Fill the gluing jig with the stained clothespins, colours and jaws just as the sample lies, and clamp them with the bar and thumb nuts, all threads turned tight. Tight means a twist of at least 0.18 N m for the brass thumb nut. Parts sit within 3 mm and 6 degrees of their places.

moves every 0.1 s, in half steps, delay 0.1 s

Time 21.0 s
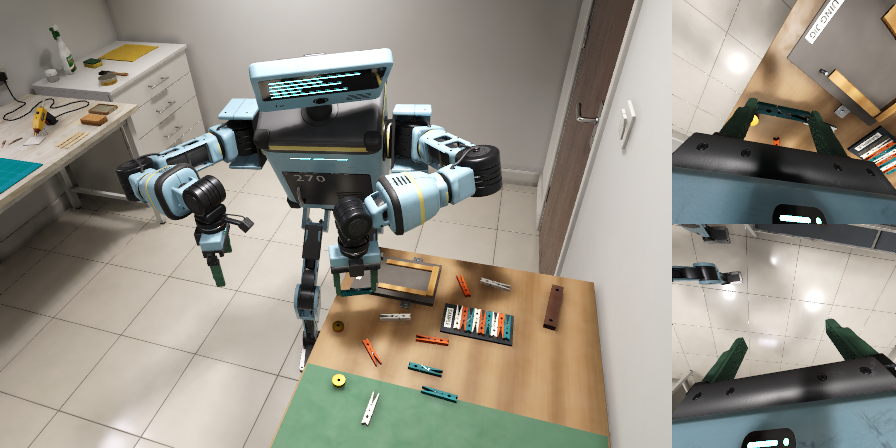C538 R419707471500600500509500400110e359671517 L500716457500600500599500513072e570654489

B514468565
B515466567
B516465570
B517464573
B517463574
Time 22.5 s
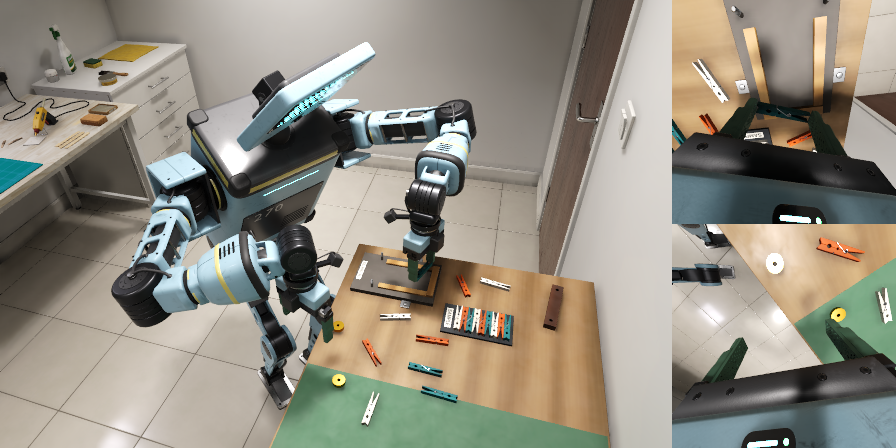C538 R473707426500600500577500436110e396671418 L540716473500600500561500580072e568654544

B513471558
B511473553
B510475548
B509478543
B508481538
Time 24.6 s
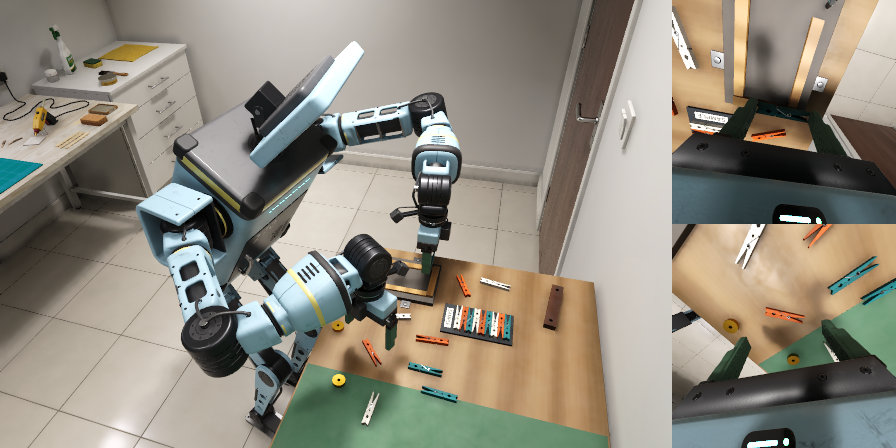C538 R504716423500600500562500422100e436675389 L542718479500600500532500595072e552655554

R501548502500546500500 L497518497
R501530502500520500500
R500514500 L500500500
hold
hold
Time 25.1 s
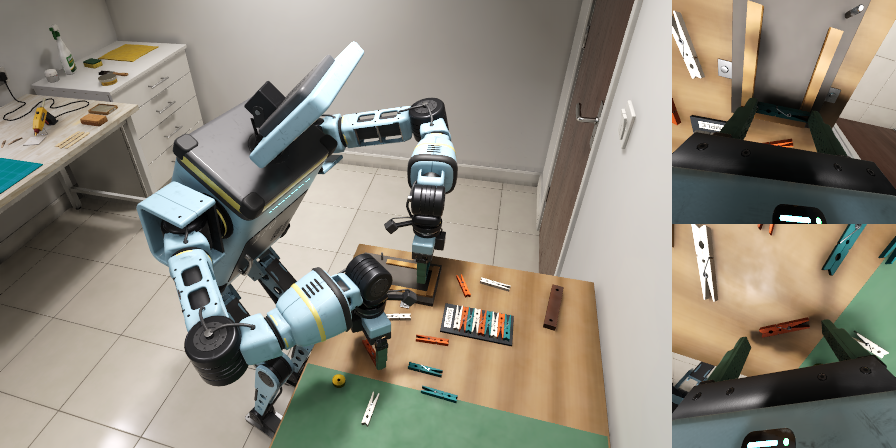C538 R504725424500600500537500407100e435679389 L541722478501600500531500595072e552656554

hold
hold
R500500500
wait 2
R502506499498500501486 L500508492501502502500
R502510499 L499516484
R500514500 L500518485
R500514500 L500514494
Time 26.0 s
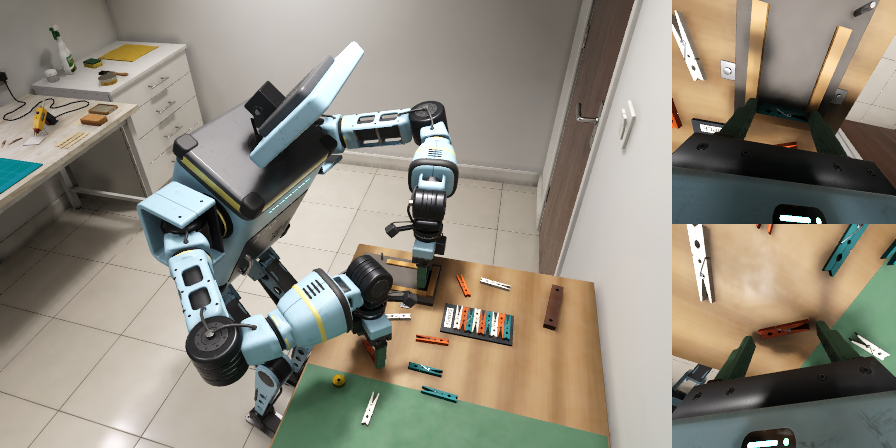C538 R504726423500600500538500407086e435679390 L541724475500600500532500595072e552657552

R500510500 L500510500
R500506500 L500508500
R500504500 L506504498
L508502498
L506504498
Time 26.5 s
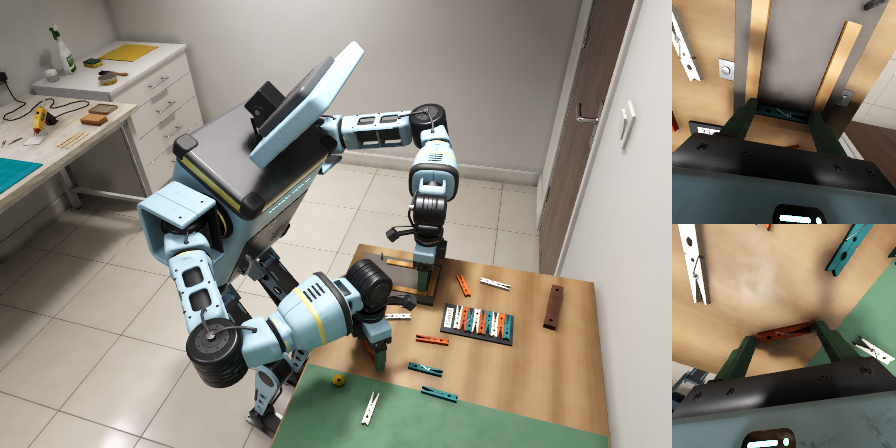C538 R504729423500600500538500407086e435681390 L542726475500600500532500595072e552659551

L502506499
hold
R500500500500500500483 L500502500500500500510
L500502500500500500508
hold
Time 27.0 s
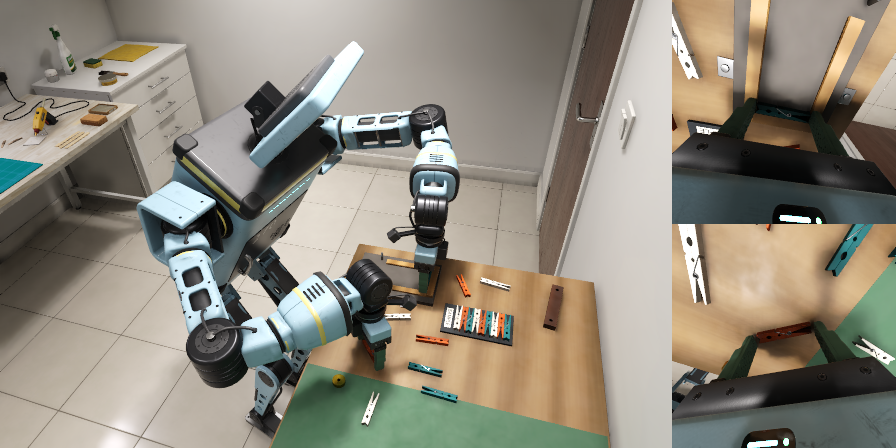C538 R504729423500600500538500407072e435681390 L542727475500600500532500595081e552659550

R500500500500500500494
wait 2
R500490500 L500492500e498490501
R499480498500504500500e499482498 L499480498500498500500e498482499
R498462494500522500500 L493464490500480500500
R493452490500544500500 L484456480500458500520
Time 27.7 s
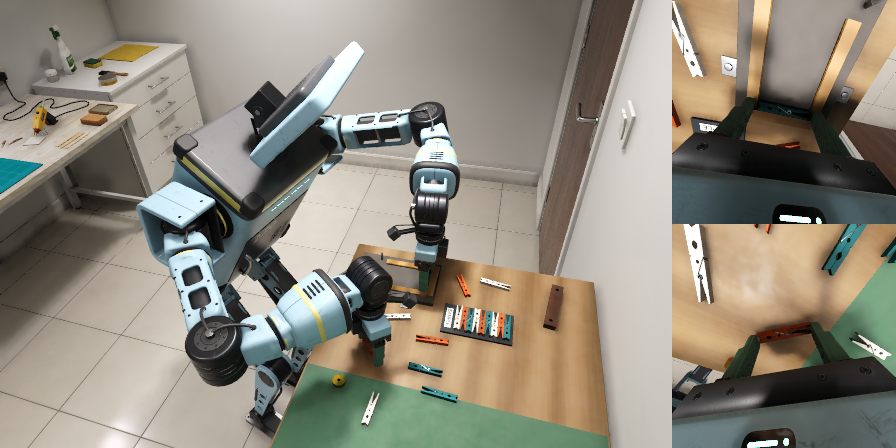C538 R504724423500600500531500405072e435678389 L542723474500600500526500597080e551656550

R483452476500572500500 L476460465500430500500
R472462462500594500500 L468472453502410499500
R468476453500602500500 L460484447502400499500e471478444
R465490450500600500500 L460494447500398500500e469480444
R463498450498578501500 L462500446500398500500e466480445
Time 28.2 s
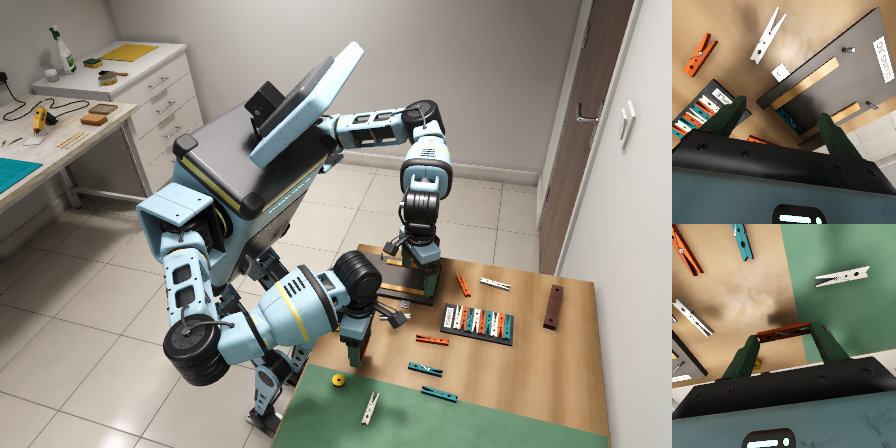C538 R497716413500600500451500413072e425674386 L533716462500600501448499585100e544650537

R466500454498550501500 L460504449500398500500e466488445
R475500463500524500500 L460512449499398498500e466496445
R485500477500508500500 L463522452499404498500e466502447
R493500490 L472536460500426500500e470508454
L480544473500450500500e480516466
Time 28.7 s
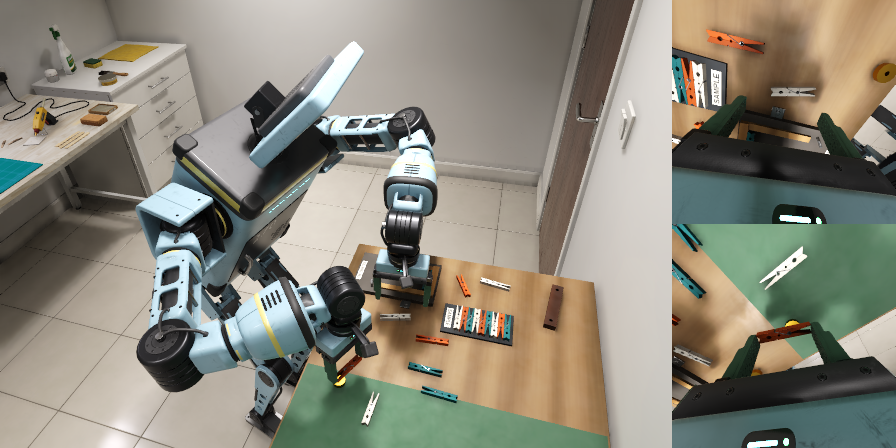C538 R491716405500600499432500427072e418674384 L523721449500600501401500515100e535650523

L489538484498474501500
L496526493
L499514498500500500500
hold
hold
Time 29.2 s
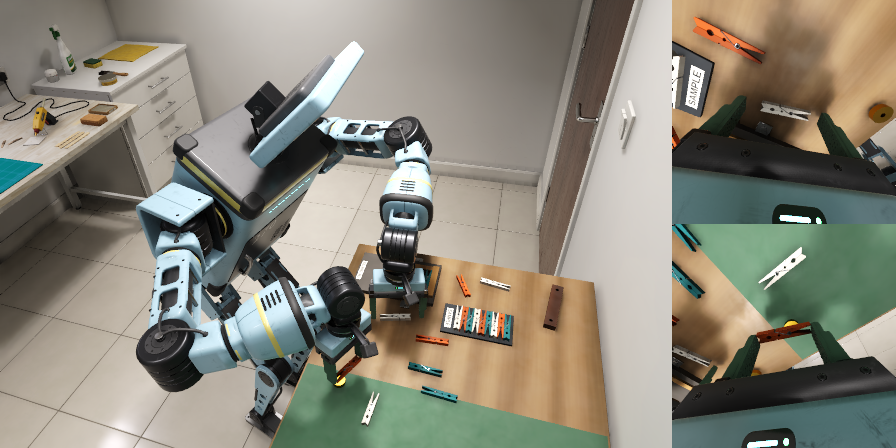C538 R491716405500600499432500427072e418674384 L521727446500600500400500503100e534653520

hold
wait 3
L495500504500500500486
L491502507500502500500
L495508504
L500512500
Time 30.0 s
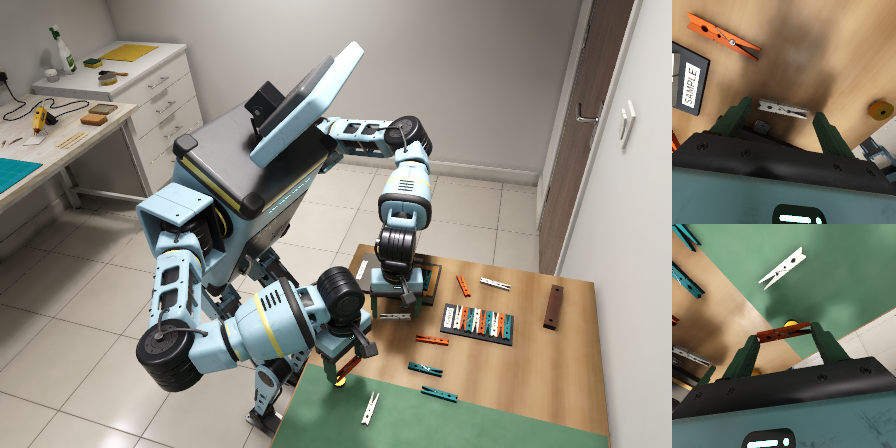C538 R491715405500600499432500427072e418674384 L520727447500600500400500504086e534653521

L500512500
L500508500
hold
hold
L500500500500500500482
hold
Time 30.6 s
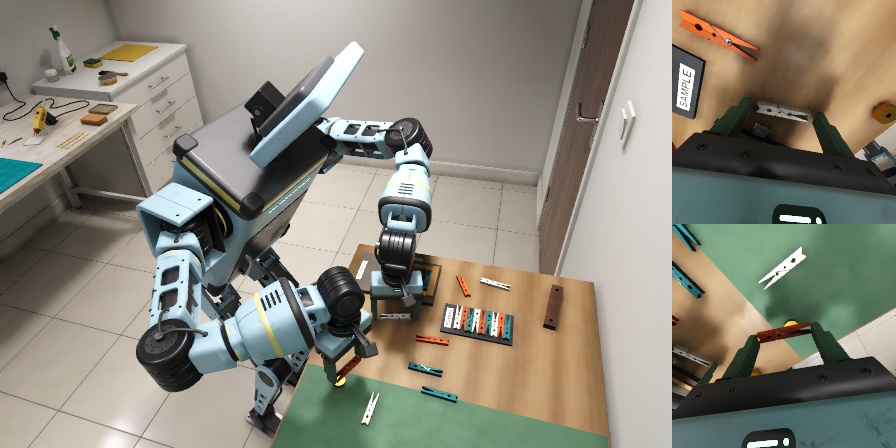C538 R491716405500600499432500427072e418674384 L520729447500600500400500504086e534654520

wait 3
L500500500500500500494
hold
hold
L500488500
L499474502500504500500
L493456510500522500500
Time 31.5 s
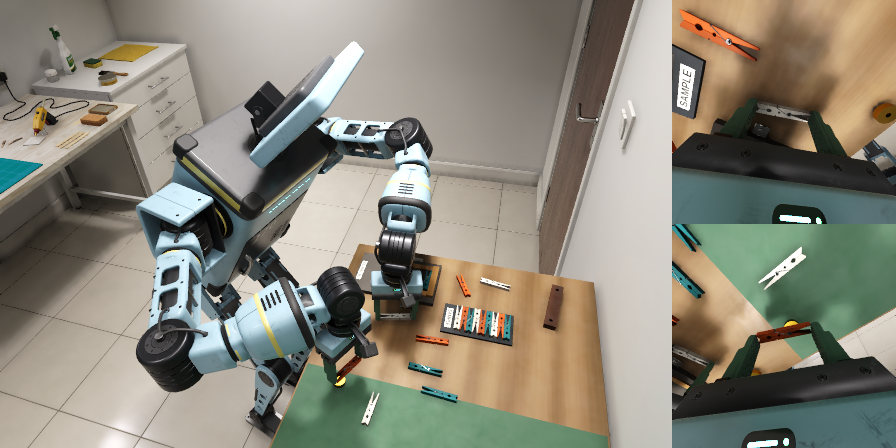C538 R491716405500600499432500427072e418674384 L520728447500600500400500505072e534652521

L484446523500544500500
L474450541500568500500
R501500504 L466464556500586500500
R511500516 L460480563500594500500e522486541
R521500531500498500500 L457492567501596502500e519488538
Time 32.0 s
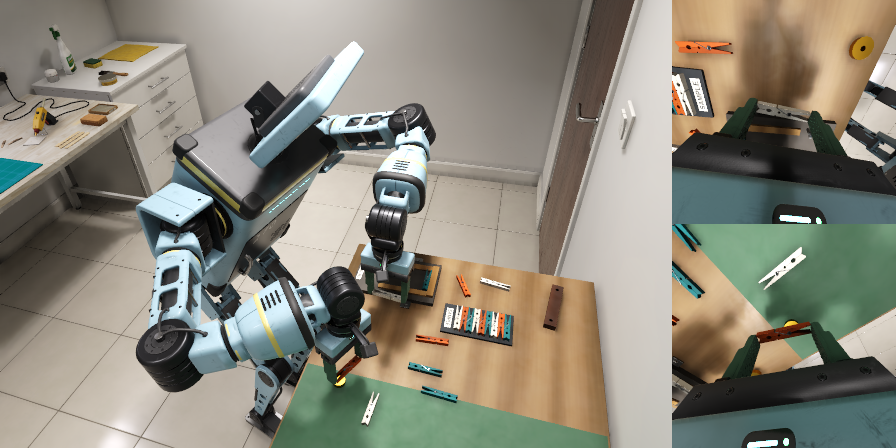C538 R491716405500600499432500427072e419674385 L514716457500600500419501558072e539646530

R540500559500494500500 L457498567502596501500
R555500584500488500500 L457500567502594501500
R565502598500484500500e592494530 L457502568501594502500
R567500602500480500500 L457500568501596502500
R567498604502478499500 L457500567500596500500e513506525
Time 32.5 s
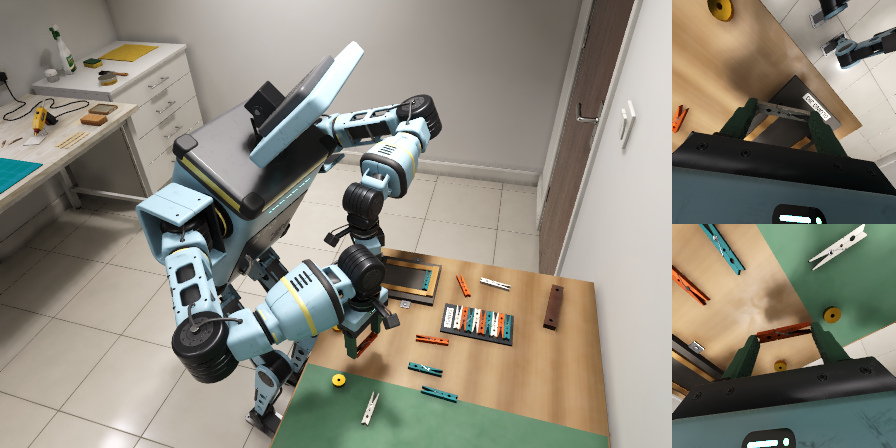C538 R505716425500600499439499420072e440673391 L502716475500600500496500600072e544647540

R567500604502480499500 L457500567500590500500e510504522
R568502601500480500500 L458500564501572502500e508500521
R568500601499478498500 L463502560502550501500
R567500604499478498500 L471500546502526499500
R567502602500480500500 L481500528
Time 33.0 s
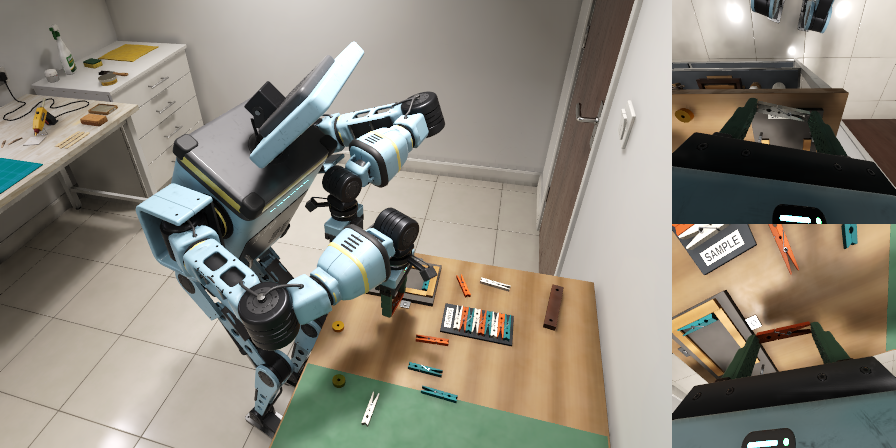C538 R521716450500600499455499411072e460673405 L492716491500600500556500583072e546647544

R565508598502482499500 L491500513
R559514589501486498500 L497500503501500502500
R540522561
R522524533
R509516510
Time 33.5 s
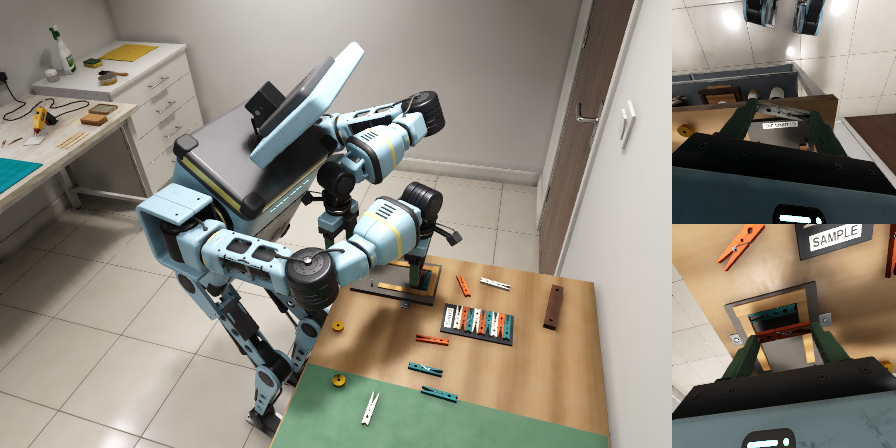C538 R537719475500600500468499405072e477673426 L489715495500600500560500580072e546647545

R502506501
hold
hold
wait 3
R499508502500498500500
R495516504501498502500
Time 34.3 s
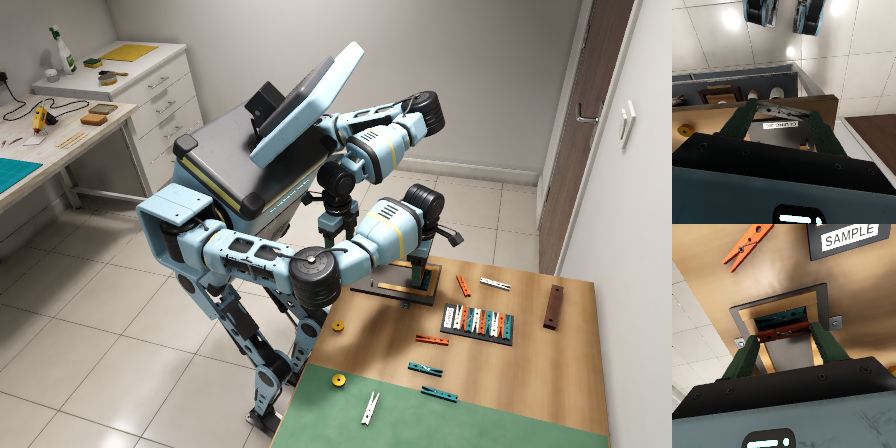C538 R538721476500600500468500405072e478674428 L489715495500600501560500580072e546647545

R497518503
R498512501
R500510500
R502510499
R506506498
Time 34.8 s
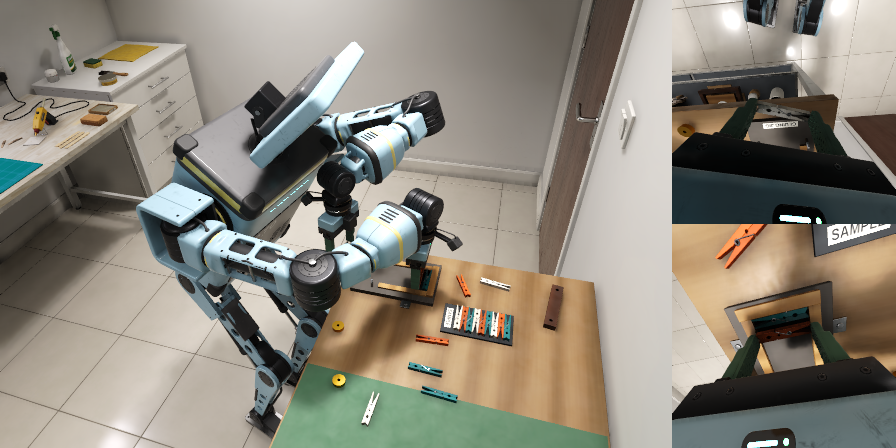C538 R537725477499600500469500405072e478676428 L489715495500600501560500580072e546647545

R507502496
R505504496
hold
R500504500
R500502500500500500510
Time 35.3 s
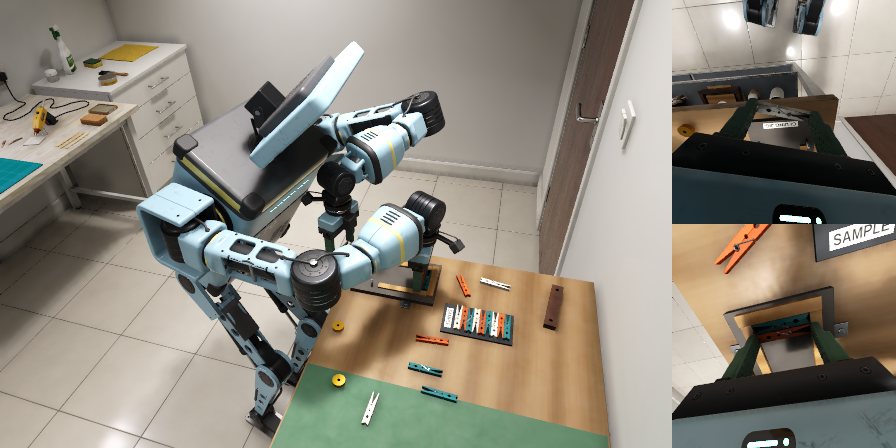C538 R539726476499600500469500405072e478677428 L489715495500600501560500580072e546647545

R500502500500500500508
hold
hold
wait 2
R501484498500502500500
R501464489500506500520 L504500499
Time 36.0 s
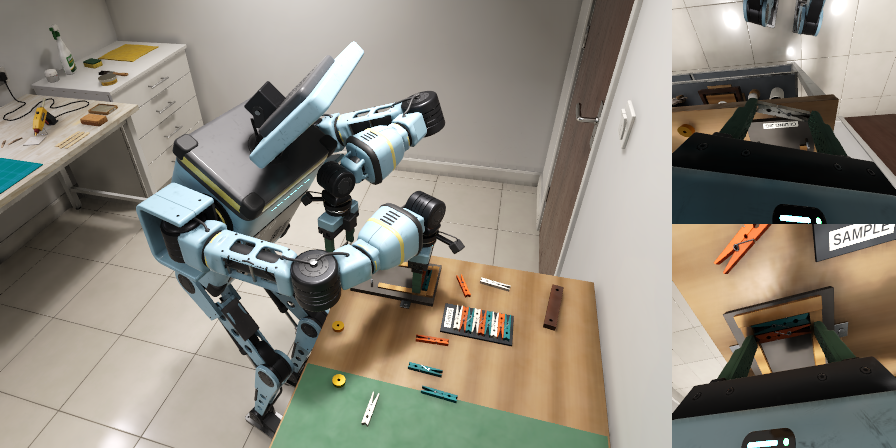C538 R538726476499600500468500405080e478676428 L489715495500600501560500580072e546647545

R501452454500524500500 L515500496
R500454415500546500500 L530500487500498500500
R501472387500564500500 L555500476500492500500
R502490375500574500500 L578500467499486498500e512510528
R502498370500578500500 L592500465499480498500e513510530
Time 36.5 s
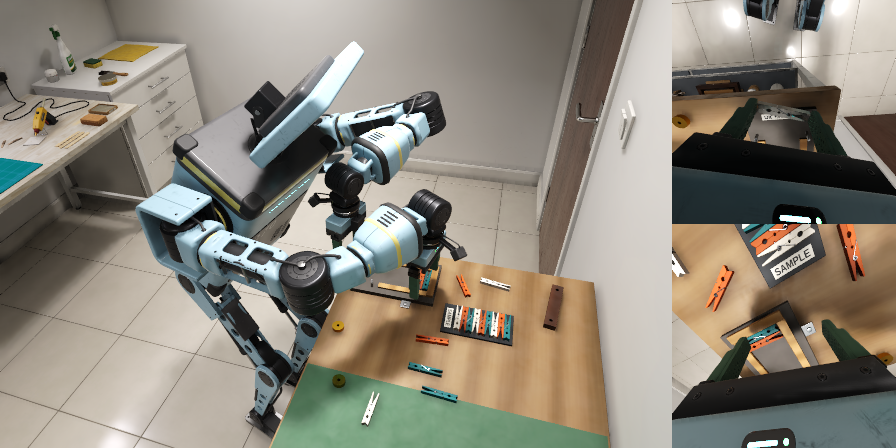C538 R539716456500600500435500424100e471672417 L498715491500600501556500583072e549649550

R500500369498580501500 L597500462498476499500e509508524
R500502369498580501500 L599502461500476500500e506508515
R500502371500578500500 L597504462500476500500
R500500371500578500500 L591514463499478498500
R501506373498576501500 L580524467499484498500
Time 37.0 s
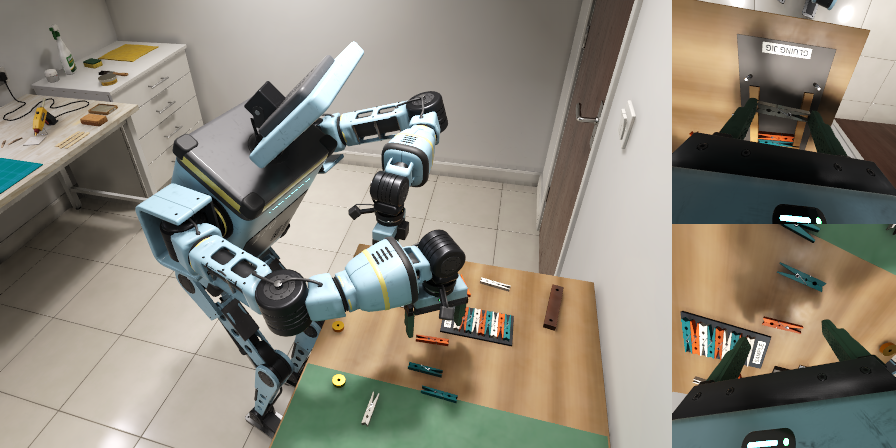C538 R539716421500600501401500489100e463671408 L525716481500600501537500593072e551653553

R499522382498566501500 L552530479
R500540398498552501500 L524530491498498499500
R498546436498528501500 L507518496
R501540475498510501500 L502504499500500500500
R500524494 L498500501
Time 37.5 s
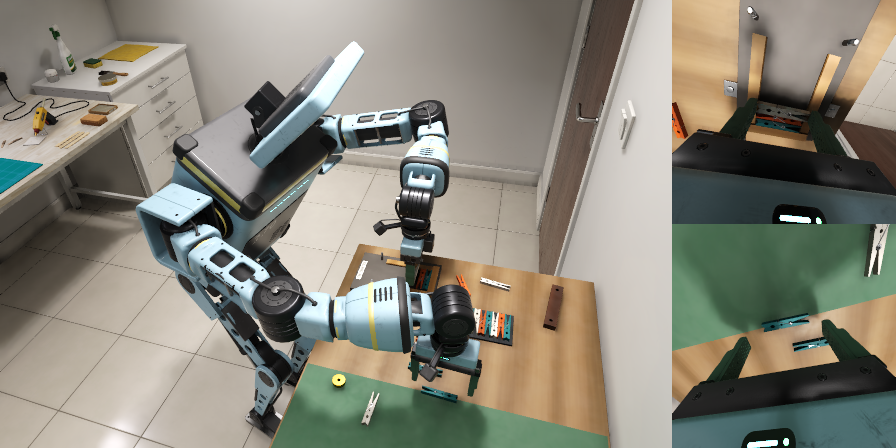C538 R539724396499600500406499535100e463675408 L535723477500600500532500595072e552657552

hold
hold
hold
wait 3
R495502505501500498486 L502502499
R493506510 L502506499
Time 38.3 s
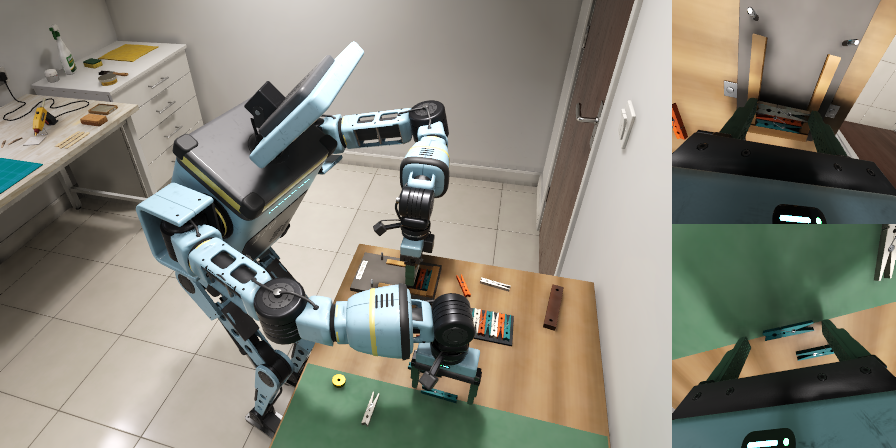C538 R539726395500600500407500536100e462676407 L535723477500600500532500595072e552657552

R494510508 L499510498
R499512504 L500512500
R500510500 L502512499
R500508500 L502508499
L506504498
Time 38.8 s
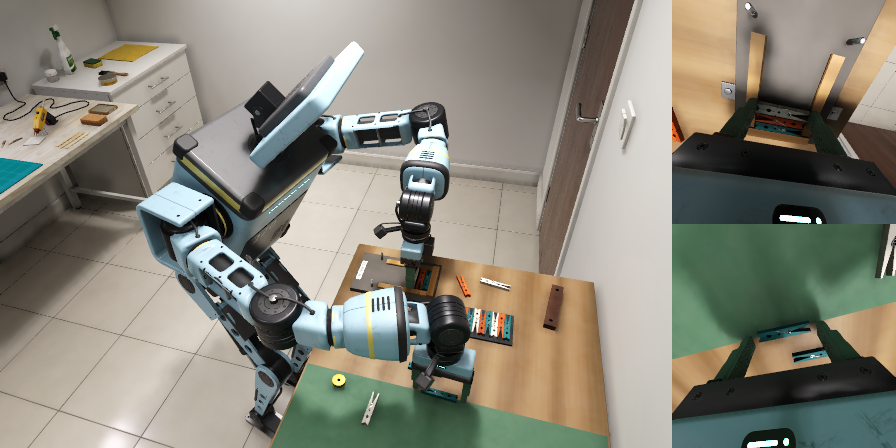C538 R538728397500600500407500536086e461677406 L535725477500600500532500595072e552659551

L510502497
L508504498
L502506499
hold
hold
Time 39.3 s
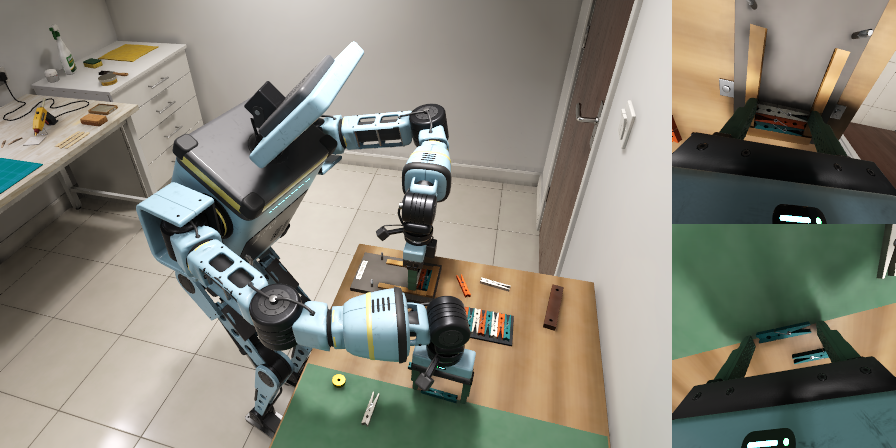C538 R538728397500600500407500536086e461677406 L536726477500600500532500595072e552659551

hold
R500500500500498500482 L500502500498500501510
L500502500498500501508
hold
hold
hold
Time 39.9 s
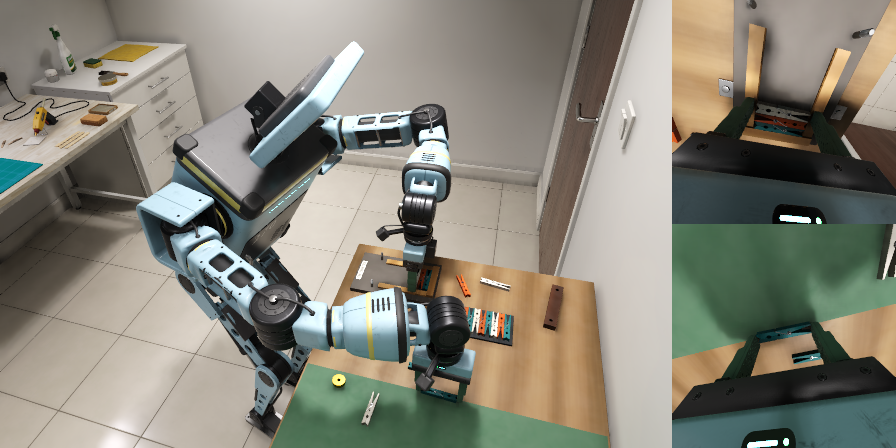C538 R538728397500600500406500535072e461677406 L536727477500600500532500595080e552660552

R500500500500500500494
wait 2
L502486499500498500500
R500498500 L506470500500494500500
R500482500 L529454498500476500500e496472507
R500462508500494500500 L554450499500452500500e496472507
R497446540500476500500 L577462499500430500500e498482507
R494442574500454500500 L591482499500416500500e498490501
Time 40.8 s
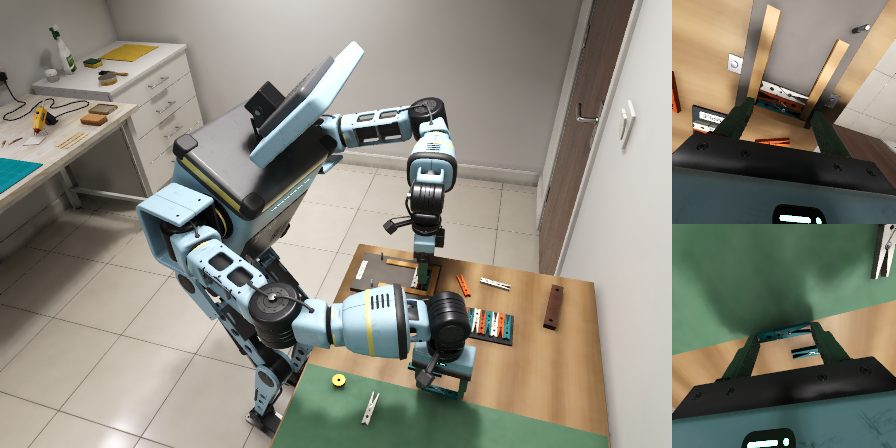C538 R538723398501600500405500531072e461674405 L544717476500600500507500600080e551654554

R492458604500436500500 L597494497500408500500
R490482624502426499500 L599498497500408500500
R489494630502422499500 L599500497500408500500
R489498630500420500500 L599500497500412500500
R490500632500420500500 L595500498499426498500
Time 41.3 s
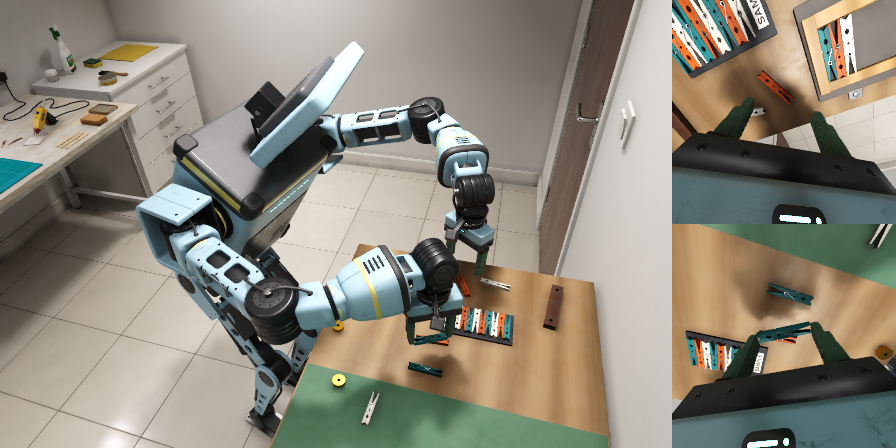C538 R535715429501600500405501468072e462672407 L571715476499600500429500570080e551656550

R490500632502422499500 L589500497499446498500
R489500630502422499500 L566500498499470498500
R489500628500424500500e538492547 L541500499
R490508624500434500500 L520502498
R491516613500448500500 L506500500
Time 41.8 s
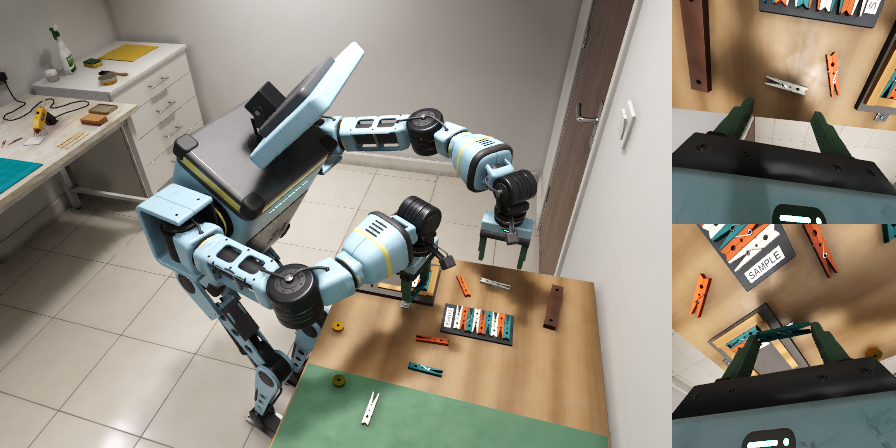C538 R532716464501600500451500413072e472672419 L589715476500600500409500542080e549659542

R493528577500470500500 L500500500
R497530540
R499520513502498499500
R501506502
hold
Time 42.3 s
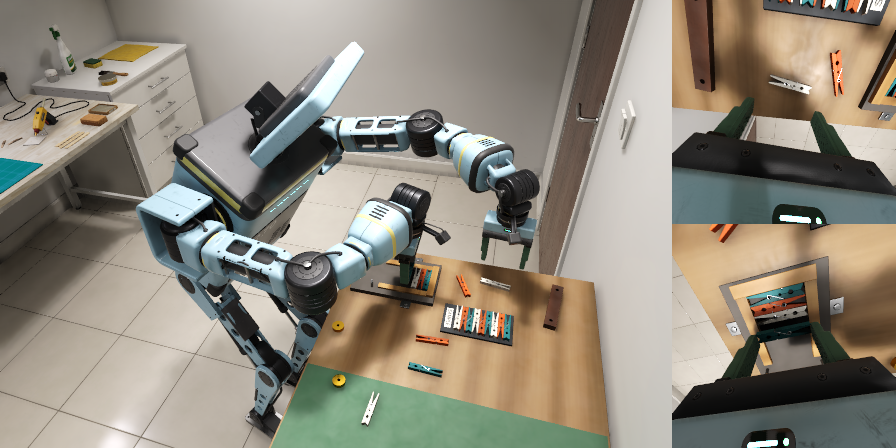C538 R531722479501600500470501405072e476675424 L589715476500600500409500542080e549659542

hold
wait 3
R500506500
R500512500499500502500
R498516501
R500512500
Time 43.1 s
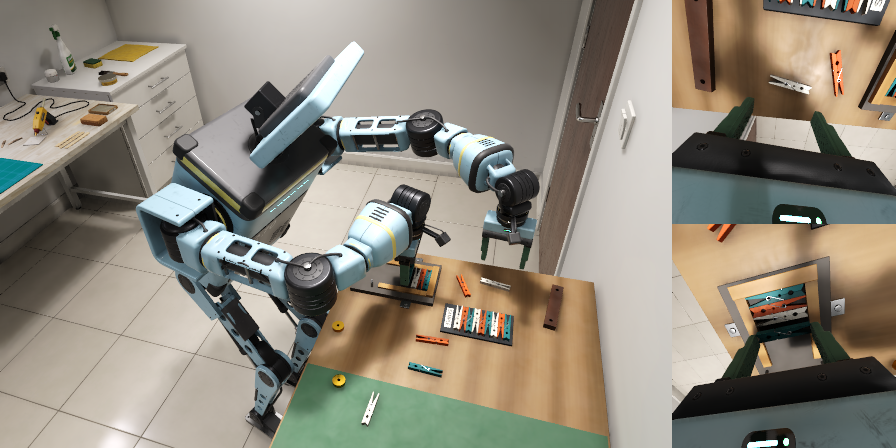C538 R531723479500600500469500405072e476676425 L589715476500600500409501542080e549659542

R500510500
R500508500
R504506499
R508504498
R506504498
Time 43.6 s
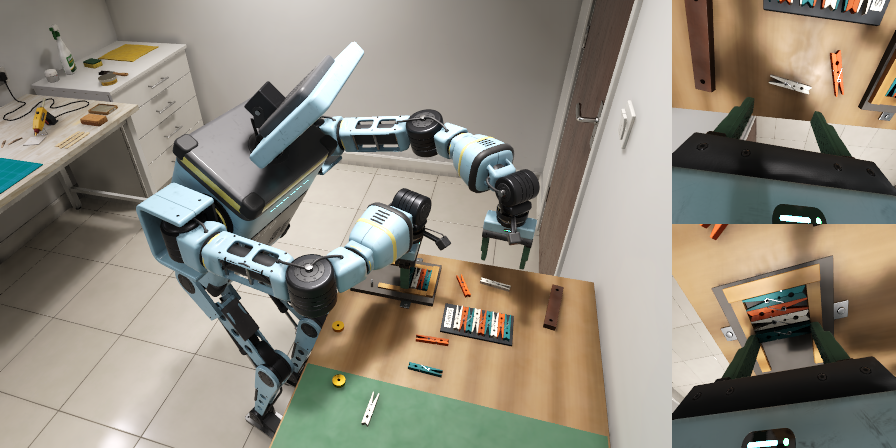C538 R531725478500600500469500405072e476676425 L589715476500600500409500542080e549659542

R504504499
R502504499
R500502500500500500510
R500502500502500499508
hold
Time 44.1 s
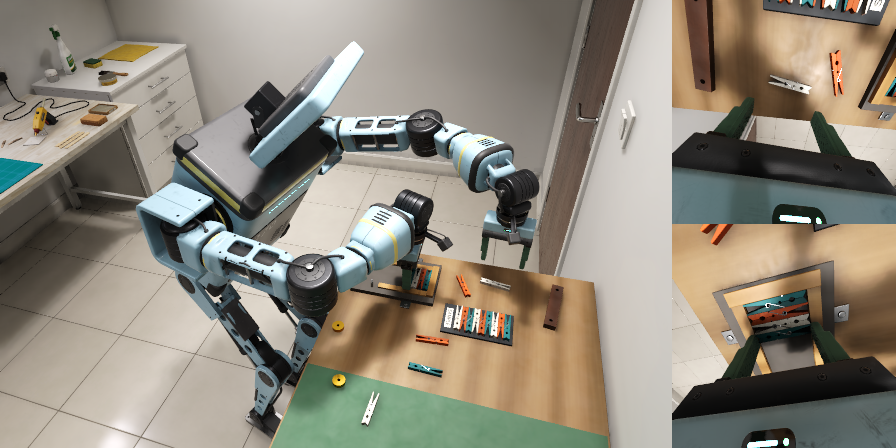C538 R532726478500600500469499405076e476677425 L589715476500600499409501542080e549659542

hold
hold
R501502502500500500500
hold
hold
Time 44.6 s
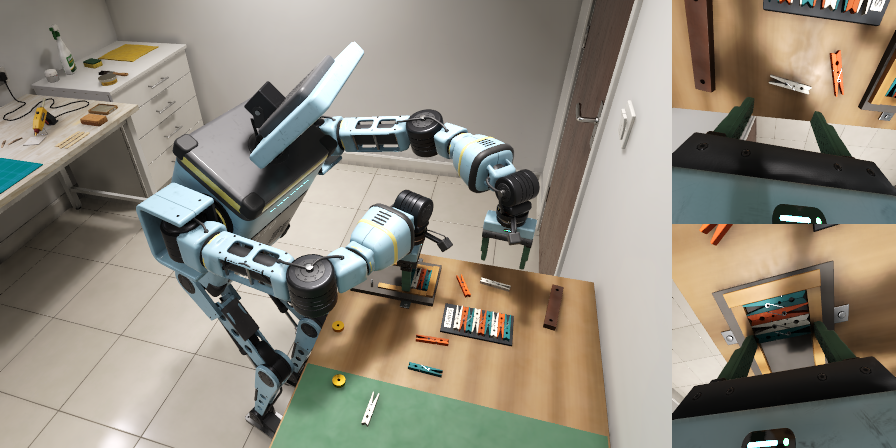C538 R532726478500600500469500405080e476677425 L589715476500600500409500542080e549659542

R500488500
R500472494502494499500
R506456469500470500500
R510454441500446500520 L499500498500500500520
R513466421500428500500 L493500490
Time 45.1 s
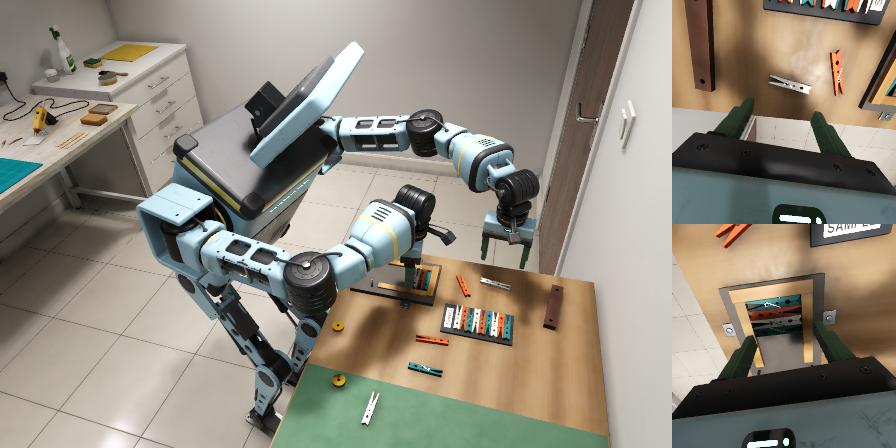C538 R533718472500600500490500400084e475673422 L589715476500600499409501542080e549659542

R513484415500416500500 L486502481502502499500
R513494413500410500500 L484518480502506499500
R513500413502410499500 L487540483500506500500
R513502415502412499500 L490550486500506500500
R514504417500412500500 L494542493
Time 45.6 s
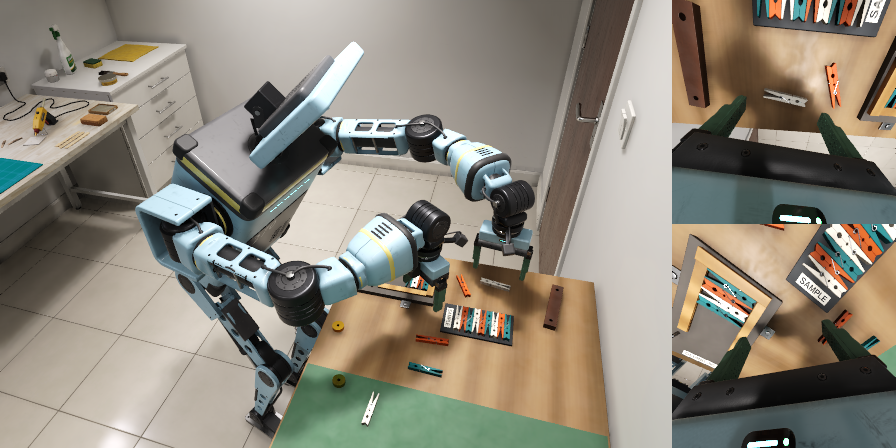C538 R536716451500600501559501419100e470672415 L586721471500600500411500545100e548661539

R514508417499414498500 L497528497
R512524419499424498500 L500516500
R510540426500438500500
R507544450500462500500
R503538480
